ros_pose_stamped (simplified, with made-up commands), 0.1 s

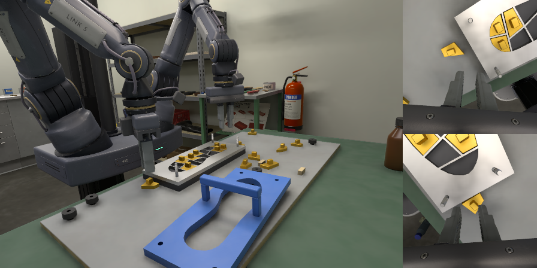R 396 -157 63, 0 0 -100, 90 -43 0, 24. L 394 165 90, 0 0 -100, -57 -82 0, 17. Base. Camera 831 -477 266, -62 74 -25, 77 63 -6
right_pose: {position: {x: 0.3959, y: -0.1567, z: 0.0634}, orientation: {x: -0.846, y: -0.532, z: 0.000, w: 0.001}}
right_gripper: {position: 0.0240}
left_pose: {position: {x: 0.3942, y: 0.1647, z: 0.0898}, orientation: {x: 0.953, y: -0.301, z: 0.000, w: 0.001}}
left_gripper: {position: 0.0167}
base: {forward: 0.0000, left: 0.0000, turn_left: 0.000}

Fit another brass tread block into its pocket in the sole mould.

right_pose: {position: {x: 0.3998, y: -0.1594, z: 0.0638}, orientation: {x: -0.717, y: -0.697, z: -0.001, w: -0.002}}
left_pose: {position: {x: 0.3942, y: 0.1646, z: 0.0898}, orientation: {x: 0.954, y: -0.301, z: 0.000, w: 0.002}}
